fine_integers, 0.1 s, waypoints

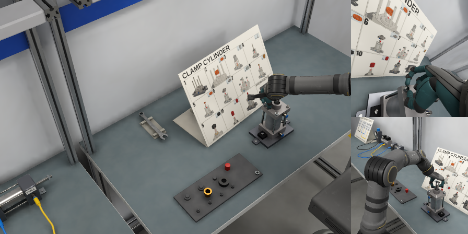R 485 106 140, 0 0 -100, 71 -71 0, 0, tips 7 30 90, 23 47 92, 6 37 61. Base. Camera -191 990 1220, 56 -40 -72, -61 -79 -3
48473,10555,13995,-29002,-11990,18,0,722,2965,8989,2254,4657,9155,558,3682,6113,0,0,0

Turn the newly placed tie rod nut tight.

48469,10568,14020,-28981,-12011,3,0,1135,3372,8895,2010,4236,8988,557,3681,6123,-15,-47,0
